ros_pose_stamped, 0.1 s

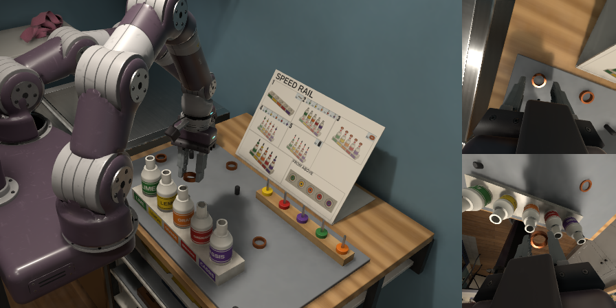R 371 -19 1061, -16 -9 -98, 50 -87 -1, 35. L 638 289 916, 24 5 -97, 18 -98 -1, 53. Base. Camera -188 -831 1806, 53 63 -57, 78 -62 4
right_pose: {position: {x: 0.3705, y: -0.0194, z: 1.0612}, orientation: {x: 0.962, y: 0.258, z: -0.090, w: 0.021}}
right_gripper: {position: 0.0349}
left_pose: {position: {x: 0.6384, y: 0.2895, z: 0.9161}, orientation: {x: -0.989, y: -0.087, z: -0.121, w: 0.016}}
left_gripper: {position: 0.0532}
base: {forward: 0.0000, left: 0.0000, turn_left: 0.000}

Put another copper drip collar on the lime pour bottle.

right_pose: {position: {x: 0.3758, y: -0.0571, z: 1.0504}, orientation: {x: 0.975, y: 0.199, z: -0.101, w: 0.021}}
right_gripper: {position: 0.0000}
left_pose: {position: {x: 0.6398, y: 0.2884, z: 0.9136}, orientation: {x: -0.988, y: -0.088, z: -0.125, w: 0.015}}
base: {forward: 0.0001, left: 0.0001, turn_left: 0.000}
